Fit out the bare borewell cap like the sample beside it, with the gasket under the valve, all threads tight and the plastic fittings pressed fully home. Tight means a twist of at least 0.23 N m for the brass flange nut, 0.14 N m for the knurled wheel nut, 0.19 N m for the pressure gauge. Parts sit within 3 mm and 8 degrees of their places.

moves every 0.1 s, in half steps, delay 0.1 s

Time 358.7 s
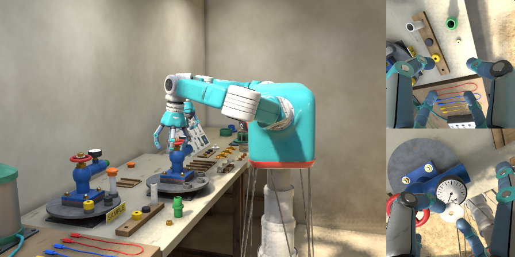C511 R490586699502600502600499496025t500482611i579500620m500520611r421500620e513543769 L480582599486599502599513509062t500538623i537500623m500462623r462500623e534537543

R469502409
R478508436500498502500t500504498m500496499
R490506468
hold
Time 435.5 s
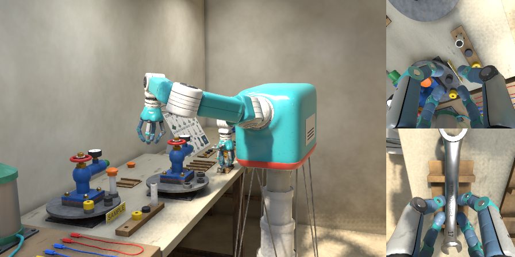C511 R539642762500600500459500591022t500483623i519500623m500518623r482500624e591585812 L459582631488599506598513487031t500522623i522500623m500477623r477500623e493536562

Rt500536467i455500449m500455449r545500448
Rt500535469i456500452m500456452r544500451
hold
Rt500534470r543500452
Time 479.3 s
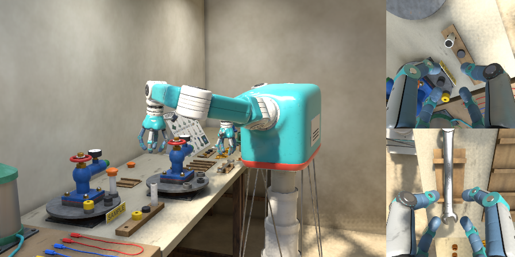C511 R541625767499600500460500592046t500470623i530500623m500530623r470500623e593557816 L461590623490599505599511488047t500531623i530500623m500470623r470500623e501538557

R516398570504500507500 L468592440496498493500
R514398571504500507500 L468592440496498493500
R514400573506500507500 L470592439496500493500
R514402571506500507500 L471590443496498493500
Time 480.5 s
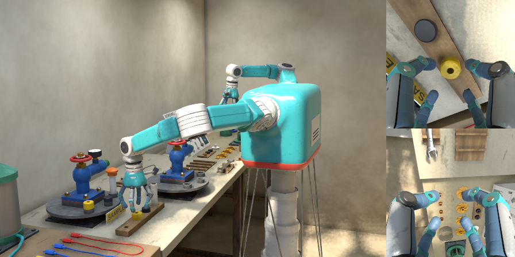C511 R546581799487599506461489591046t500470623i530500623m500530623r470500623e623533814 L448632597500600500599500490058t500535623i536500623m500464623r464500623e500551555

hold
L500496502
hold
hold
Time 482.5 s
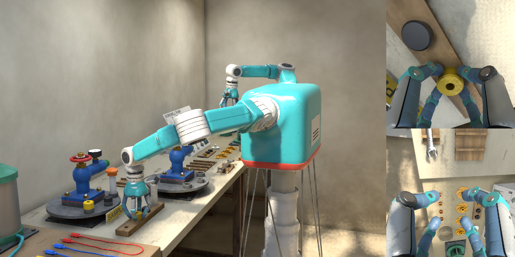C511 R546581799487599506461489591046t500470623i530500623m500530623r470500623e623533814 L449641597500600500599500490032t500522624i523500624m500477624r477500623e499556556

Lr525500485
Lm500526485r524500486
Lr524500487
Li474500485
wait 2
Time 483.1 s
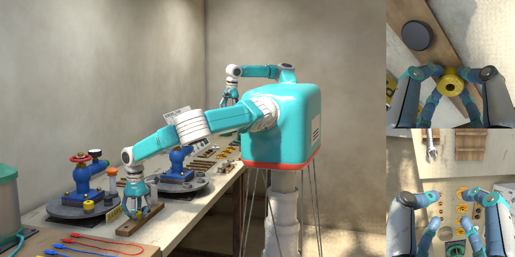C511 R546581799487599506461489591046t500470623i530500623m500530623r470500623e623533814 L449641597500600500599500490029t500521622i522500622m500478622r479500622e499556556

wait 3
L502488500
L502476500
L500464500
L500460500
L502472500
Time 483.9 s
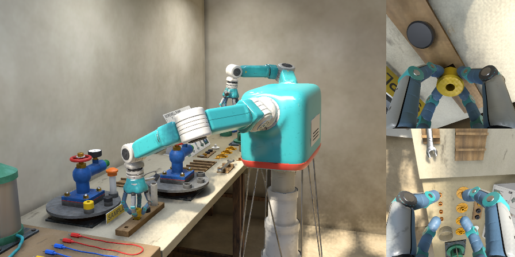C511 R546581799487599506461489591046t500470623i530500623m500530623r470500623e623533814 L449637597500600500599500490029t500521622i522500622m500478622r479500622e499554556

L502488500
hold
hold
hold
L500486500
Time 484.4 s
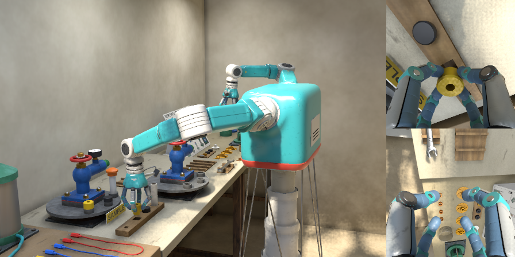C511 R546581799487599506461489591046t500470623i530500623m500530623r470500623e623533814 L449634597500600500599500490029t500521622i522500622m500478622r479500622e500552555

L500476500
L502480500
hold
hold
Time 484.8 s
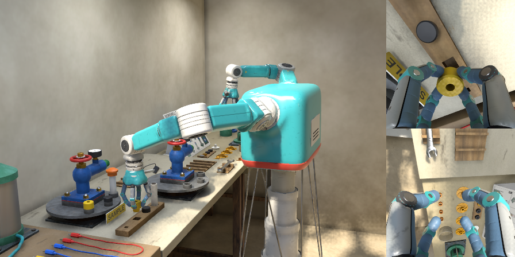C511 R546581799487599506461489591046t500470623i530500623m500530623r470500623e623533814 L449631597500600500599500490029t500521622i522500622m500478622r479500622e500551555

hold
hold
hold
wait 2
B500500504
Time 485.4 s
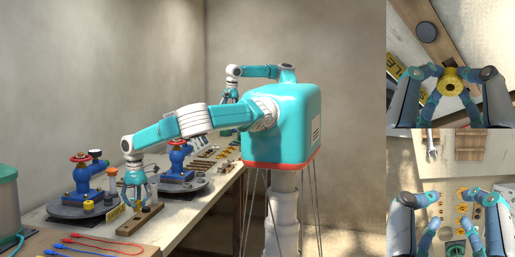C511 R546581799487599506461489591046t500470623i530500623m500530623r470500623e623533814 L449631597500600500599500490029t500521622i522500622m500478622r479500622e500551555

B500500516
B500500534
R501498496 L503498495 B500501551
R497498497 B500502561
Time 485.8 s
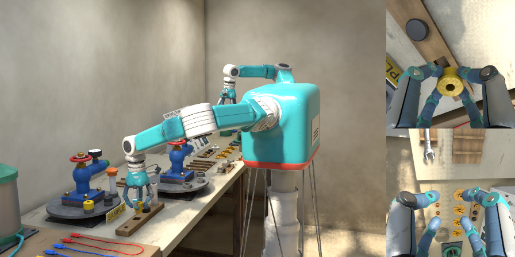C511 R541581798487599506457489590046t500470623i530500623m500530623r470500623e617533816 L452631592500600500600500494029t500521622i522500622m500478622r479500622e506551551

L500500498 B500503567
L501498498 B500505568
B501507561
L500498500 B501509549
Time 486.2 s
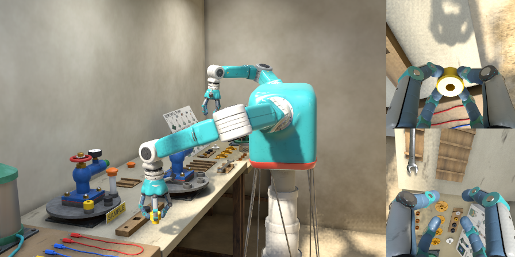C511 R519581787486599503441489580046t500470623i530500623m500530623r470500623e590534820 L471631568500600500599500513029t500521622i522500622m500478622r479500622e530551539

B500510533
R502498501 L499496502i474501485m501526485 B500511516
L500496502m501526486r523501488
R506496500 L500496502m501526486r523501488
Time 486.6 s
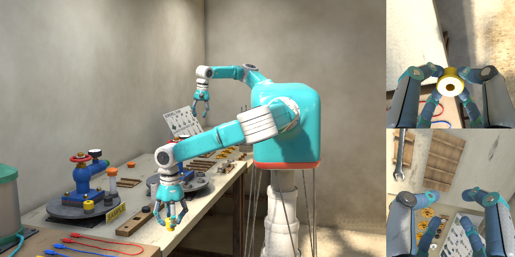C511 R507581780486599502433489574046t500470623i530500623m500530623r470500623e574534820 L481631558500600500597500523029t500521622i522500622m500478622r479500622e544551534

Li474501485m501526485
Li474501485m501526485
Li474501485m501526485
Li474501485m501526485
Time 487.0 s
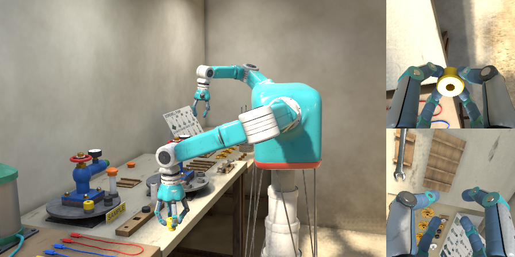C511 R508581780486599502433489573046t500470623i530500623m500530623r470500623e575533820 L482631558500600500597500523029t500521622i522500622m500478622r479500622e545551534

Li474501485m501526485
Li474501485m502526485
Li474501485m502526485
L500498502i474501486m502526486r523501488 B500500500
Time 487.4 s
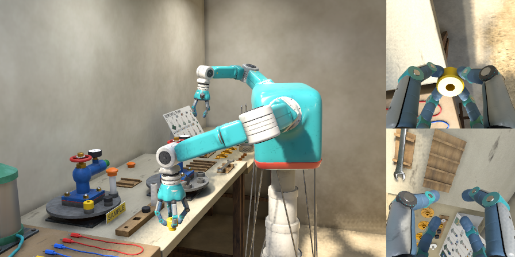C511 R508581780486599502433489573046t500470623i530500623m500530623r470500623e575533820 L482631558500600500597500523029t500521622i522500622m500478622r479500622e545551534

L504494524500502500500i474501486m502526486r523501488
L509488551500504500500i474501485m502526485
L506486589500506500500i474501485m502526485
R499500502 L502486615500510500500i474501485m502526485
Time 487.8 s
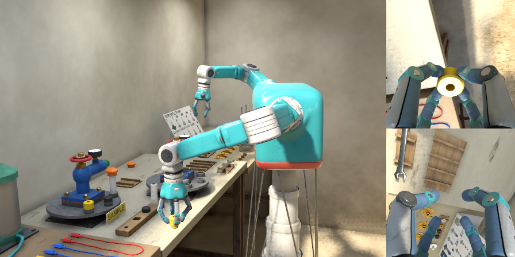C511 R508581780486599502433489573046t500470623i530500623m500530623r470500623e575533820 L484630565500600500598500521029t500521622i521500622m500478622r479500622e543552535

R502498501 L507484628500514500500i474501486m502526486r523501488
L512480629502514500500i474501486m502526486r523501488
L512480629502516500500i474501486m502526486r523501488
L509482628502516500500i474501486m502526486r523501488
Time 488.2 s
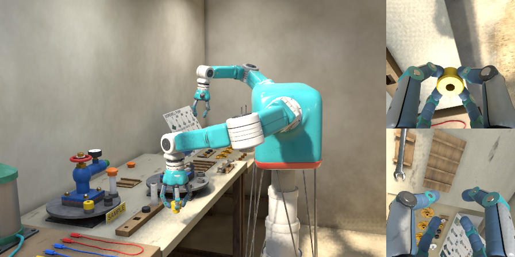C511 R508581780486599502433489573046t500470623i530500623m500530623r470500623e575533820 L484627589500600500599500513029t500521622i522500622m500478622r479500622e534557540

L509484628502516500500i474501486m502526486r523501488
L509482628500518500500i474501486m502526486r523501488e423522573
L512482629500516500500i474501486m502526486r523501488
L512482629502514500500i474501486m502526486r523501488
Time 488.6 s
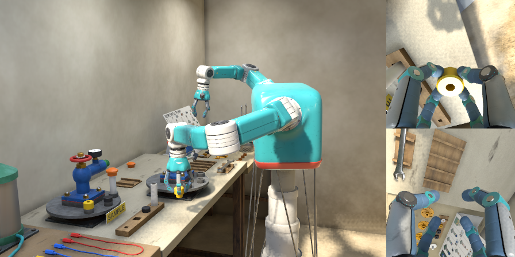C511 R508581780486599502433489573046t500470623i530500623m500530623r470500623e575533820 L486624617501600501600499500029t500521622i522500622m500478622r479500622e519563553

L511486627502514500500i474501486m502526486r523501488
L510490623502512501500i474501486m502526486r523501488
L509498601500508502500i474501486m502526486r523501488
L508506572500504500500t500482490i474501486m502526486r523501488
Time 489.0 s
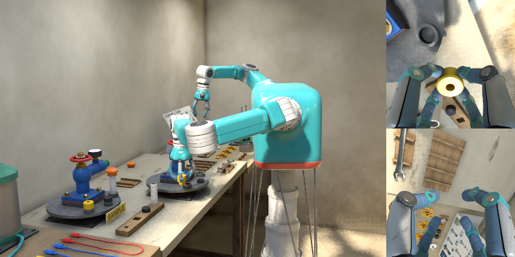C511 R508581780486599502433489573046t500470623i530500623m500530623r470500623e575533820 L488622647500600502599500489029t500521622i522500622m500478622r479500622e503568578

L505508538i474501486m502526486r523501488
Li474501485m502526485r523501488
R500498498 Li474501485m502526485r523501488
Li474501485m502526485r523501488
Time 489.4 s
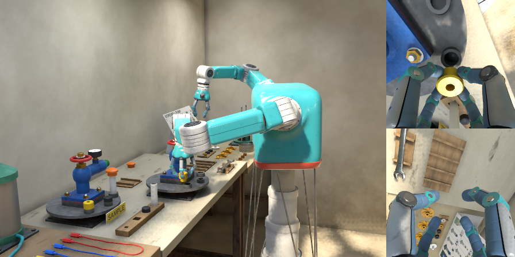C511 R508581780486599502433489573046t500470623i530500623m500530623r470500623e575533820 L488623655501600501599499488029t500521622i521500622m500478622r479500622e501569583

Li474501485m502526485r523501488
R502496500 L512500505i474501485m502526485r523501488
L522504513i474501485m502526485r523501488
L522510513i474501485m502526485r523501488
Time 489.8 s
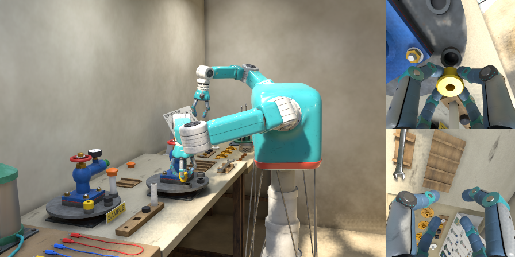C511 R508581780486599502433489573046t500470623i530500623m500530623r470500623e575534820 L489624655501600502599499488029t500521622i521500622m500478622r479500622e501569583

L515510509i474501485m502526485r523501488
R502498500 L507510504i474501485m502526485r523501488
L502508501i474501485m502526485r523501488
L502506500i474501485m502526485r523501488
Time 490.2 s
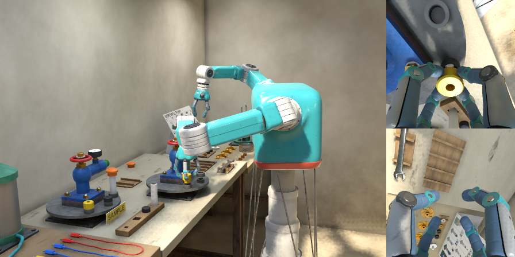C511 R508581780486599502433489573046t500470623i530500623m500530623r470500623e575533820 L492626657501600501599499488029t500521622i521500622m500478622r479500622e501571585

L502506500i474501485m502526485r523501488
L502510500i474501485m502526485r523501488
L500514500i474501485m502526485r523501488
L500516500i474501485m502526485r523501488
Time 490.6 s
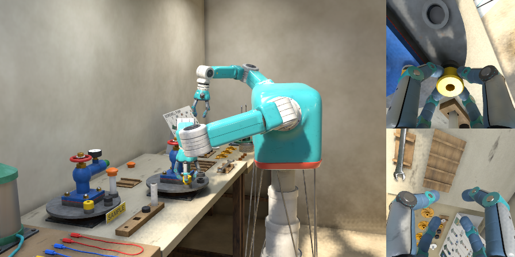C511 R508581780486599502433489573046t500470623i530500623m500530623r470500623e575533820 L492628657501600501599499488029t500521622i521500622m500478622r479500622e501572585

L502518500i474501485m502526485r523501488
L502518500t500481489i473501484m502527484r525501487
L502524500500500498500t500478487i470501481m502530481r528501484
L502526500t500477486i467500478m500533478r532500479
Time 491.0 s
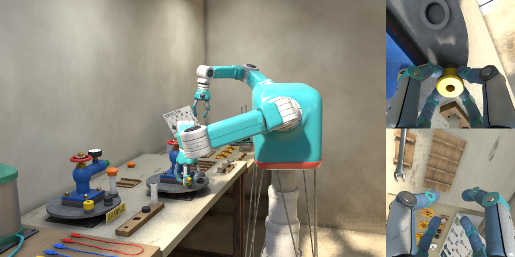C511 R508581780486599502433489573046t500470623i530500623m500530623r470500623e575533820 L492631657500600502599500488029t500521622i521500622m500478622r479500622e501573585

L501526498t500476486i466500477m500534477r533500478
hold
L498498500500500500500
hold
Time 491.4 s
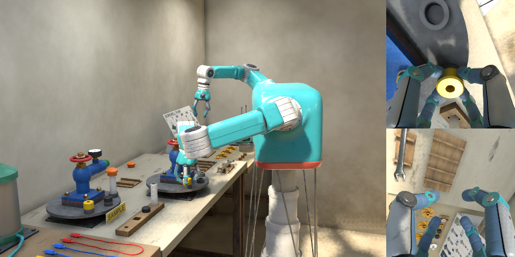C511 R508581780486599502433489573046t500470623i530500623m500530623r470500623e575533820 L492631657500600502599500488028t500521621i521500622m500479621r479500621e501574585

L498502500
hold
hold
hold
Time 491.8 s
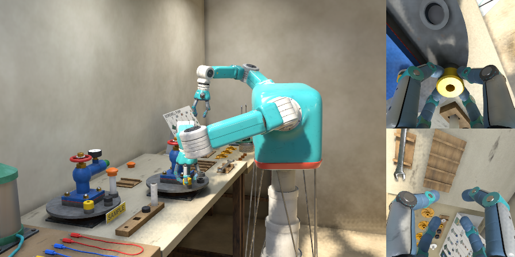C511 R508581780486599502433489573046t500470623i530500623m500530623r470500623e575534820 L492631657500600502599500488029t500521621i521500622m500479622r479500621e501573585

L500500500
L500498500
L502496500
L501484498
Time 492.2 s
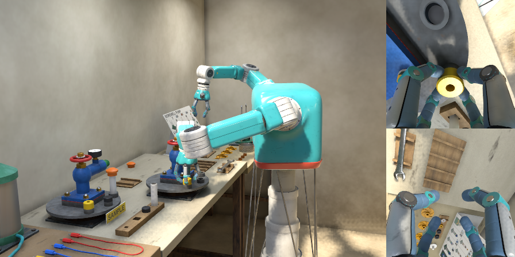C511 R508581780486599502433489573046t500470623i530500623m500530623r470500623e575533820 L492631657501600502599500488029t500521621i521500622m500479622r479500621e501573585

L500472498t500477487i467500478m500532479r531500480
L497462495i466500477m500533478
L491458490t500476486i465500476m500535477r533500478
L484474485t500477487i467500478m500533479r531500480
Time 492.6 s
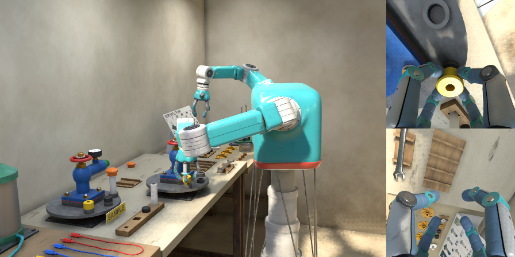C511 R508581780486599502433489573046t500470623i530500623m500530623r470500623e575533820 L492627657501600502599500488029t500521622i521500622m500478622r479500621e501571584

L480486484t500483492i474500486m500526486r524500487
L487492489
hold
Lt500482491i474500485
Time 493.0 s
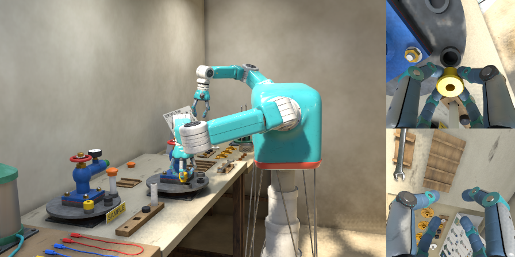C511 R508581780486599502433489573046t500470623i530500623m500530623r470500623e575533820 L488624654500600502599500488029t500521622i521500622m500478622r479500622e501569582

hold
hold
L512502507500500498500
L523506517
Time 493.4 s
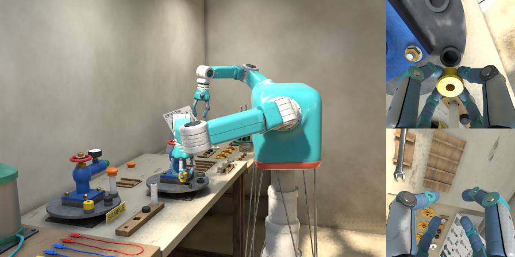C511 R508581780486599502433489573046t500470623i530500623m500530623r470500623e575533820 L488624654500600502599500488029t500521622i521500622m500478622r479500622e501569582

L521508517501500498500
L513510511
L507510504
L504508501
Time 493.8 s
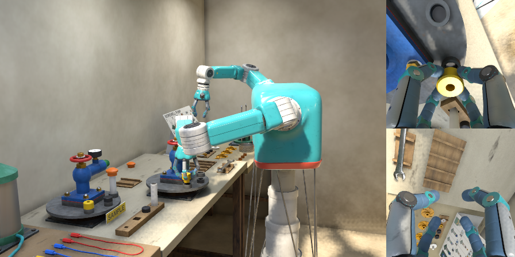C511 R508581780486599502433489573046t500470623i530500623m500530623r470500623e575533820 L492626657502600502599498488029t500521622i521500622m500478622r479500622e501571585

L502506501
L502508500
L500510500
L500514500
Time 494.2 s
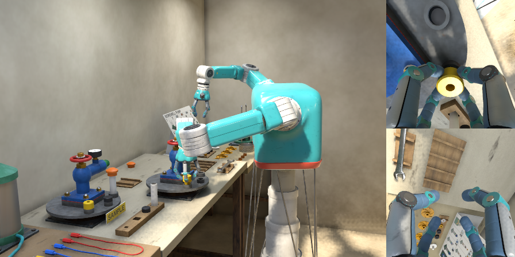C511 R508581780486599502433489573046t500470623i530500623m500530623r470500623e575533820 L492628657502600502599498488029t500521622i521500622m500478622r479500622e501572585

L502516500
L502518500
L502520500t500481490i472500484m500527485r526500486
L502528500t500478488i470500481m500530481r529500482
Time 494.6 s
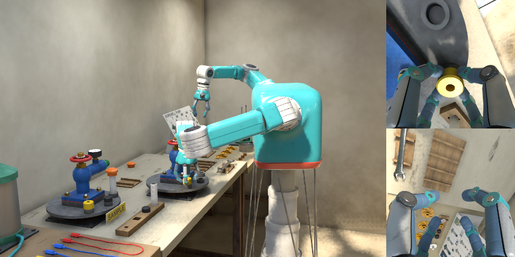C511 R508581780486599502433489573046t500470623i530500623m500530623r470500623e575533820 L492631657502600503599499488029t500521622i521500622m500478622r479500622e501573585

L500530500500500498500t500477486i467500477m500533478r532500479
L500530500t500476485i466500476m500534477r533500478
Li466500477
L498500500500500500500m500534478r533500479
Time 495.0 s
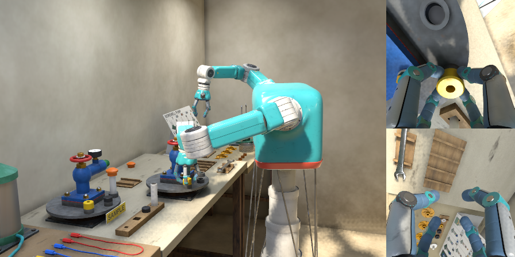C511 R508581780486599502433489573046t500470623i530500623m500530623r470500623e575533820 L492631657501600503599499488028t500521621i521500621m500479621r479500621e501574585

hold
hold
L498502500
hold
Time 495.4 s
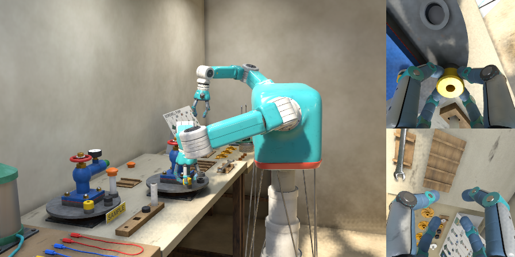C511 R508581780486599502433489573046t500470623i530500623m500530623r470500623e575534820 L492631657502600503599499488029t500521621i521500622m500479621r479500621e501573585

L498500500
hold
L500498500
L500488500
L498476499t500476487m500534478r532500479
L495466497t500477487i467500478m500533478r531500480
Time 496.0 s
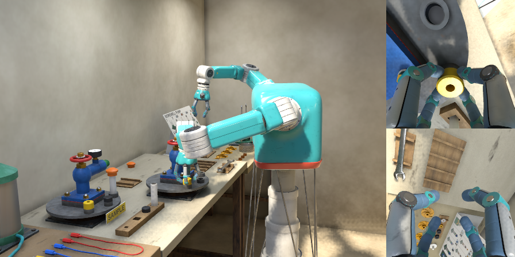C511 R508581780486599502433489573046t500470623i530500623m500530623r470500623e575534820 L492631657502600502599499488029t500521621i521500622m500479622r479500621e501573585

L490456492t500475486i465500476m500534477r533500478
L484470485
L480482484t500479489i469500481m500530482r529500483
L484490487t500483491i474500485m500526486r524500487
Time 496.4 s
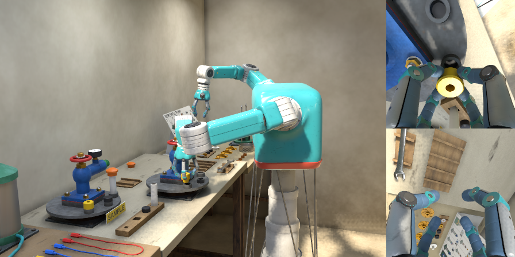C511 R508581780486599502433489573046t500470623i530500623m500530623r470500623e575533820 L489624655501600503599499488029t500521622i521500622m500479622r479500621e501569583

hold
hold
hold
L515502509
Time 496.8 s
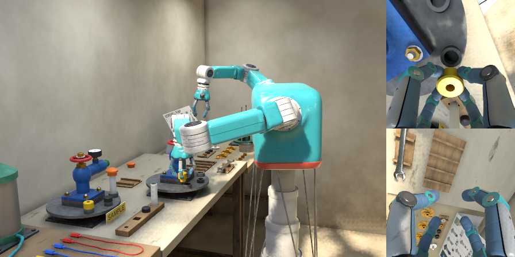C511 R508581780486599502433489573046t500470623i530500623m500530623r470500623e575533820 L488624654502600503599499488029t500521622i521500622m500478622r479500621e501569582

L525506516
L525510516
L517510510
L507510504
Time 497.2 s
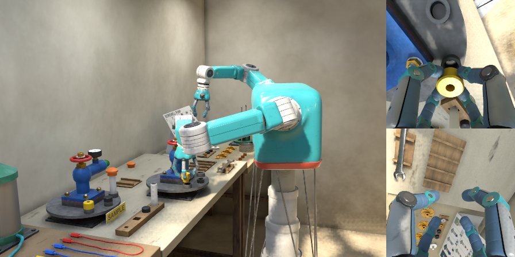C511 R508581780486599502433489573046t500470623i530500623m500530623r470500623e575533820 L491625657501600503599499488029t500521622i521500622m500478622r479500621e501570584

L502508501
L502506500
L502506500
L500510500
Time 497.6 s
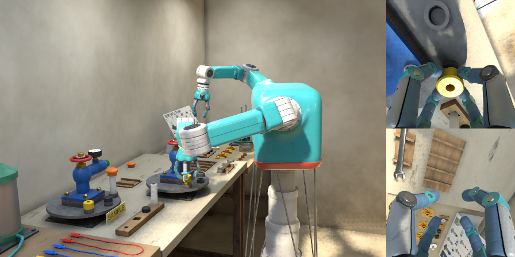C511 R508581780486599502433489573046t500470623i530500623m500530623r470500623e575533820 L492628657502600503599499488029t500521622i521500622m500478622r479500621e501572585

L502516500
L502518500
L502518500
L502522500t500481490i473500484m500528484r526500485
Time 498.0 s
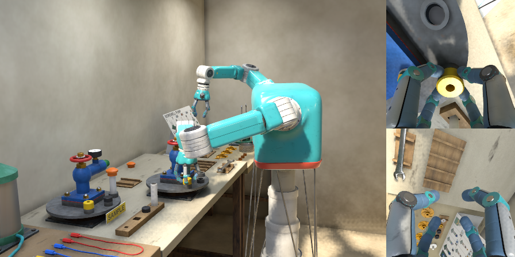C511 R508581780486599502433489573046t500470623i530500623m500530623r470500623e575533820 L492631657501600503599499488029t500521622i521500622m500478622r479500621e501573585

L502528500t500479488i470500481m500531481r529500482
L502530500t500477487i467500478m500533478r532500480
L502530500t500476486i466500477m500534477r533500479
L498498500500500500500
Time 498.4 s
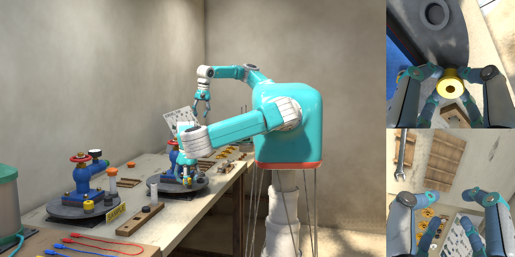C511 R508581780486599502433489573046t500470623i530500623m500530623r470500623e575533820 L492631657500600503599500488029t500521621i521500621m500479621r479500621e502574585

hold
hold
hold
hold
